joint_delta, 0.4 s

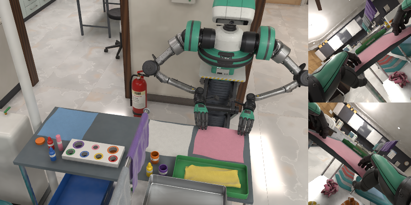R joints 31 52 -84 125 -50 -67 98, 402 -77 -10, 62 11 -78, 77 13 63, 54, tips 15 13 124, 21 82 125, 4 83 126, -13 81 122, -27 82 110. L joints 18 59 -70 127 -52 -57 99, 407 122 -9, 62 -11 -78, -77 14 -62, 54, tips 15 -13 125, 21 -81 125, 5 -82 125, -13 -80 122, -27 -83 109. Torso joints 259. Base. Camera 1743 -104 1115, -79 -15 -59, -19 98 1

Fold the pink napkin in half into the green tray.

R496504498504499499500484t500500500i500495500m500493500r500500500l500500500 L492502497504493495502485t500500500i499504500m499505500l500501500
